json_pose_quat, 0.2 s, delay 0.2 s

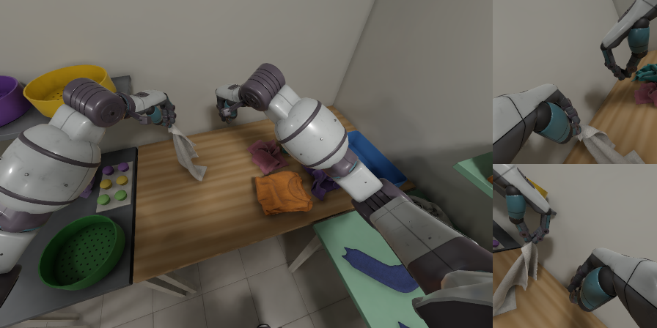R 718 -9 264, 22 11 -97, 87 42 24, 0, tips 20 51 152, 31 65 154, 6 64 154. L 713 199 265, 24 -8 -97, -91 34 -25, 0, tips 24 -57 152, 30 -75 153, 8 -66 156. Base. Head -7 51. Camera 155 -9 695, 62 -8 -78, -12 -99 0
{"right": {"position": [0.718, -0.009, 0.264], "rotation": [0.066, 0.527, 0.841, 0.104], "gripper": 0.000, "thumb": [0.020, 0.051, 0.152], "index": [0.031, 0.065, 0.154], "middle": [0.006, 0.064, 0.154]}, "left": {"position": [0.713, 0.199, 0.265], "rotation": [0.079, -0.568, 0.813, -0.101], "gripper": 0.000, "thumb": [0.024, -0.057, 0.152], "index": [0.030, -0.075, 0.153], "middle": [0.008, -0.066, 0.156]}, "base": [0.000, 0.000, 0.000], "head": [-0.122, 0.894]}

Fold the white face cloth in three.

{"right": {"position": [0.718, -0.010, 0.262], "rotation": [0.062, 0.528, 0.841, 0.102], "thumb": [0.021, 0.054, 0.152], "index": [0.031, 0.064, 0.155], "middle": [0.006, 0.063, 0.154]}, "left": {"position": [0.711, 0.199, 0.264], "thumb": [0.026, -0.086, 0.137], "index": [0.029, -0.058, 0.147], "middle": [0.007, -0.051, 0.148]}}
